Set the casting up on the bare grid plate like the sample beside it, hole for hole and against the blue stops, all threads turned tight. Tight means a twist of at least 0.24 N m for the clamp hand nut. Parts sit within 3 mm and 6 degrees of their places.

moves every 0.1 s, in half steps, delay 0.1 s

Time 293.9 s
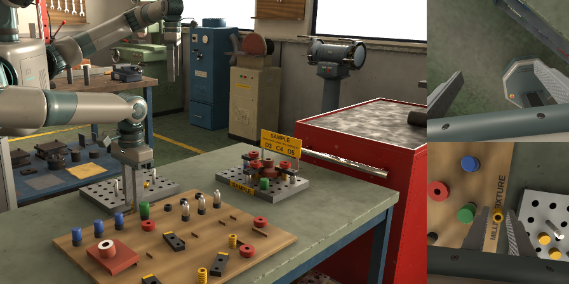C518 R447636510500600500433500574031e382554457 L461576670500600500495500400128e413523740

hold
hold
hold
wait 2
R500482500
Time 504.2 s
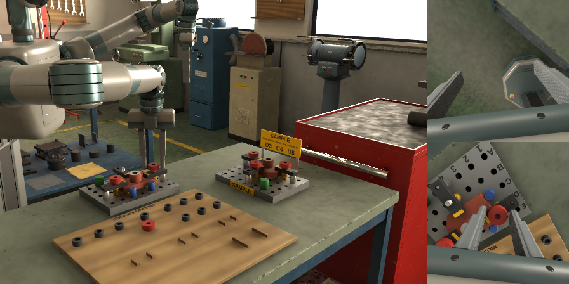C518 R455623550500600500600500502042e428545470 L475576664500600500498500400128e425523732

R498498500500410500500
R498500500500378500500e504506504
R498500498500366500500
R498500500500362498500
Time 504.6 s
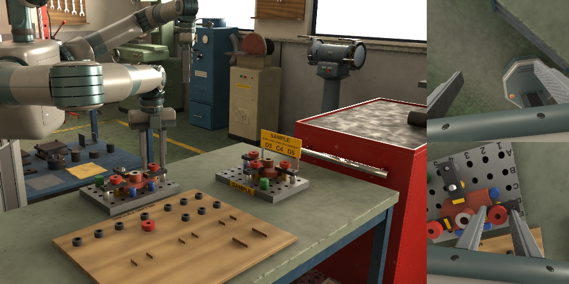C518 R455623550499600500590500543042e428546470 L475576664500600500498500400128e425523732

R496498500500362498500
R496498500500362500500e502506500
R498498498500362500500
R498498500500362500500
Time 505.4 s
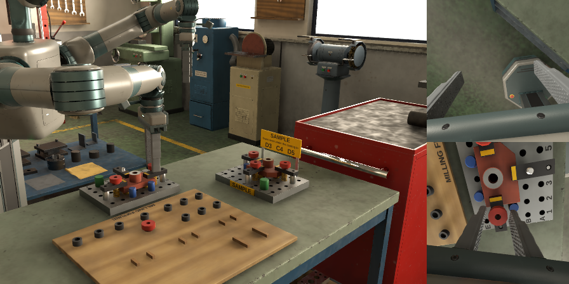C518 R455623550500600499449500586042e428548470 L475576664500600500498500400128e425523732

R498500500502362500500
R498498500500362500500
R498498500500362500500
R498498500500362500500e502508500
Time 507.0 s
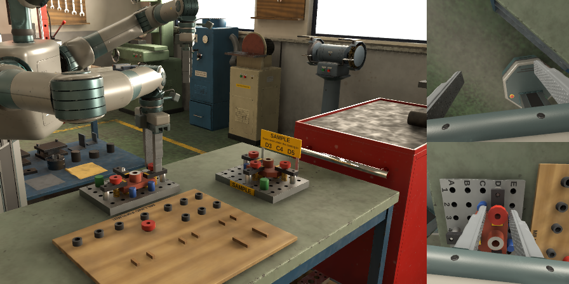C518 R455623550500600500566500425042e428552469 L475576665500600500498500400128e425523732

R498500500500452500500
hold
R498498500500498500481
Re502492504
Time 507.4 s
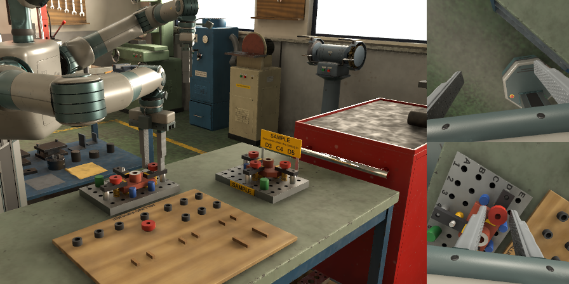C518 R455623550500600500590500457042e428553469 L475576664500600500498500400128e425523732

hold
hold
hold
hold
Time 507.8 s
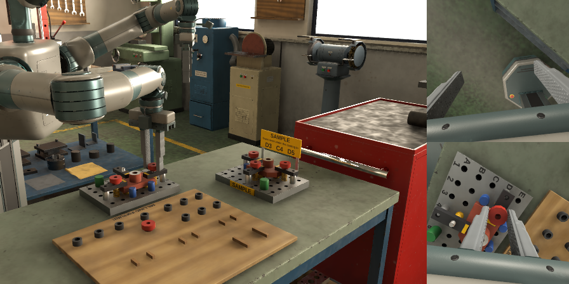C518 R455623550500600500590500457033e428552469 L475576664500600500498500400128e425523732

hold
hold
R498496498
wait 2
R498496498500546500500
R498496498500592500500
R498498498500628500500
R498498498500638500500e500494500
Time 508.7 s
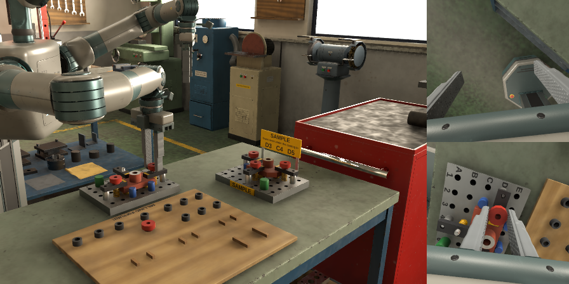C518 R455623550500600500572500431033e428552469 L475576665500600500498500400128e425523732

R498498498500640500500
R498498498500640500500
R498498498500640500500e502494504
R498498498500638500500
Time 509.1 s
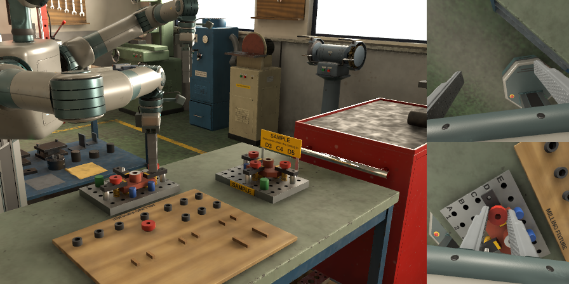C518 R455623550500600500498500400033e428552469 L475576665500600500498500400128e425523732

R498498498500638500500
R498498498500640500500e500492500
R498498498500640500500
R498498498500640500500
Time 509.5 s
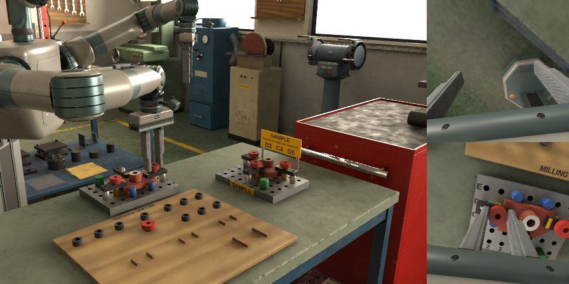C518 R455623550500600500425500434033e428551469 L475576665500600500498500400128e425523732

R498498496500640500500
R498498496500640500500e500496500
R498498496500640500500
R498498498500638500500
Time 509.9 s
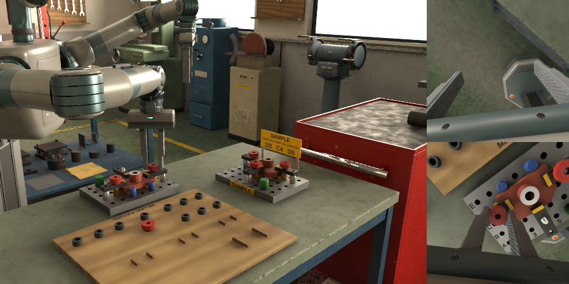C518 R455623550500600500401500512033e428550469 L475576665500600500498500400128e425523732

R498498498500638500500e502494504
R498498498500638500500
R498498498500640500500
R498498498500640500500e500494500
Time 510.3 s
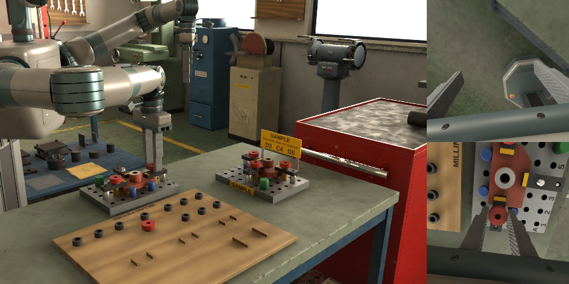C518 R455624550500600500441500581033e428549469 L475576665500600500498500400128e425523732

R496498498500640500500
R496498498500638500500e500488502
R496498498500638500500
R496498498500638500500
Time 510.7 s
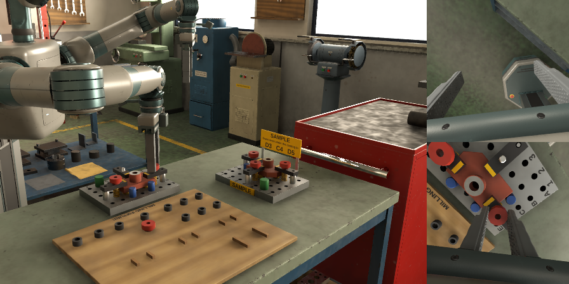C518 R455624550500600500521500598033e428548470 L475576665500600500498500400128e425523732

R498498498500638500500e500492500
R498498498500638500500
R498498498500638500500
R498498498500632500500
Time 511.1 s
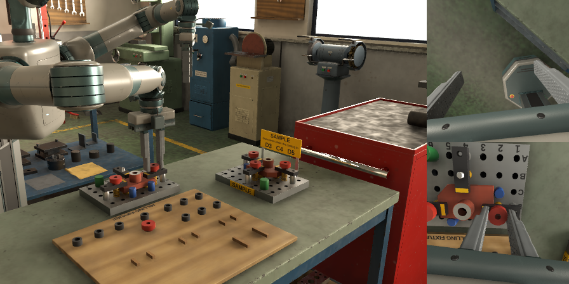C518 R455624550500600500586500551033e428546470 L475576665500600500498500400128e425523732

R498498498500592500500
R498496498500548500500
hold
hold
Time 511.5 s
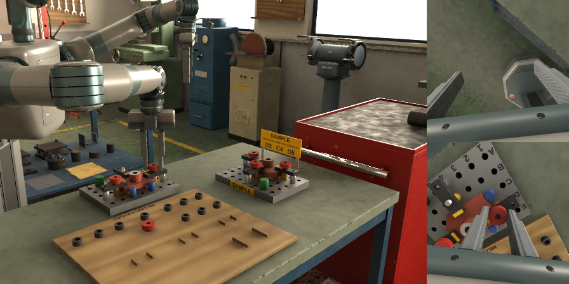C518 R455624550500600500600500502033e428546470 L475576665500600500498500400128e425523732

hold
R498496498500500500510
R498496498500500500508
hold
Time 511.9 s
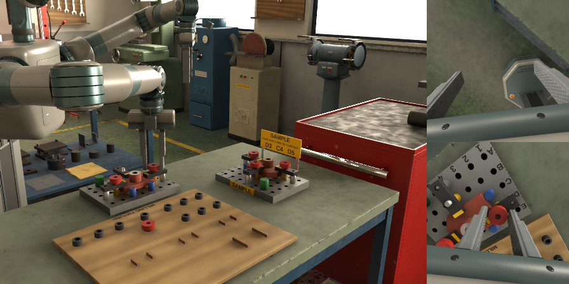C518 R455623550500600500600500501043e428546470 L475576665500600500498500400128e425523732

hold
R498500500500492500500
R498500500500454500500e502500502
R498500500500408500500
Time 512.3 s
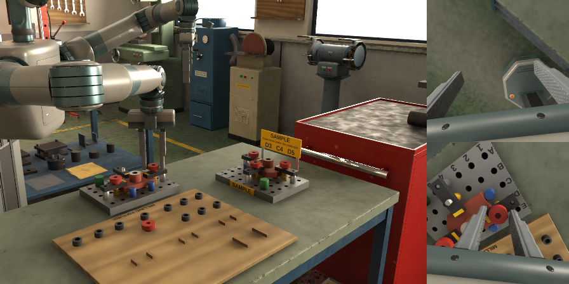C518 R455623550500600500600500504041e428546470 L475576664500600500498500400128e425523732

R498498500500376500500
R496498500500364500500e502506500
R498498500502362500500
R498498500502362500500
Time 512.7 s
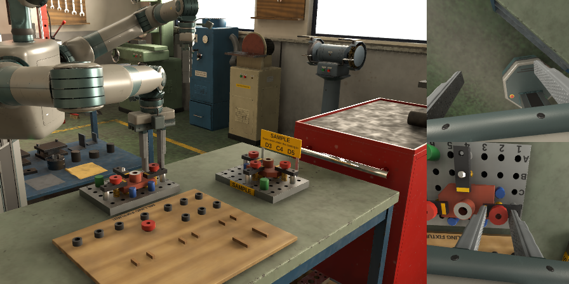C518 R455624550499600500573501568041e428547470 L475576664500600500498500400128e425523732

R498498500500362500500e502506500
R498498498500362498500
R498498500500362498500
R498498500500362500500e502508500
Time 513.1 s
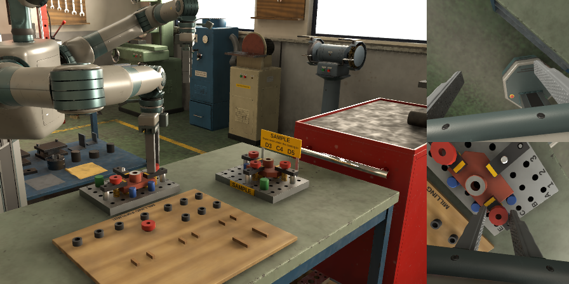C518 R455623550500600500498500600041e428548470 L475576664500600500498500400128e425523732

R498498500500362500500
R498498500500362500500e502504502
R498500500500362500500
R498500500500362500500e502504502
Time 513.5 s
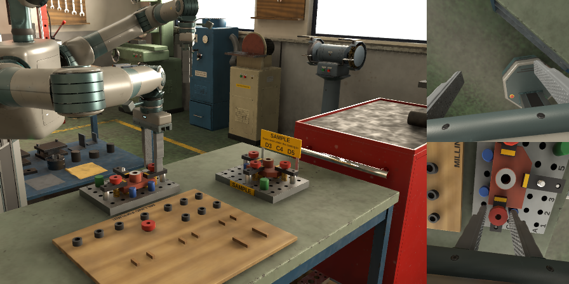C518 R455623550500600500425500566041e428549469 L475576664500600500498500400128e425523732

R498498500500362500500
R498498500500362500500
R498498500500362500500e502506502
R498498498500362500500
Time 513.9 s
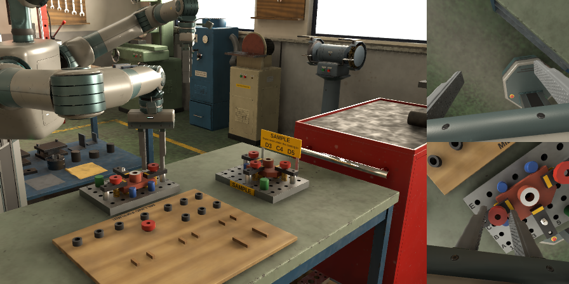C518 R455623550500600500401500489041e428550469 L475576664500600500498500400128e425523732

R498498498500362500500
R498498500500362500500e500504498
R498500500500362500500
R498498500500362500500
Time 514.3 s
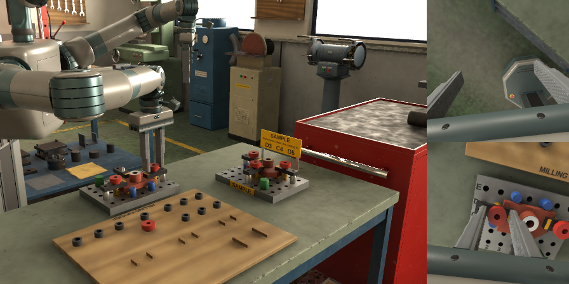C518 R455623550500600500441500419041e428551469 L475576664500600500498500400128e425523732

R498498500500362500500e502506502
R498498500500362500500
R498498500500362500500
R498498500500362500500e502502502
